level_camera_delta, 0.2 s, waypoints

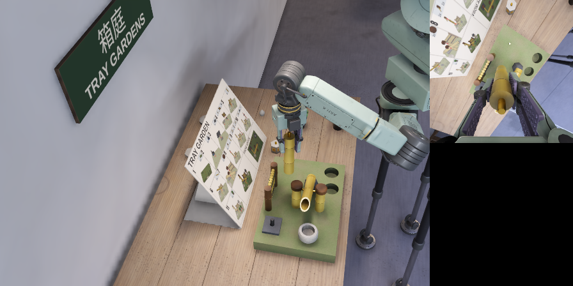R 123 990 992, 1 100 1, 97 -1 25, 30. Base. Camera 2091, -7 69 72, 100 10 0

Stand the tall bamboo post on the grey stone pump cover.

R474503444499500501470 B500500500
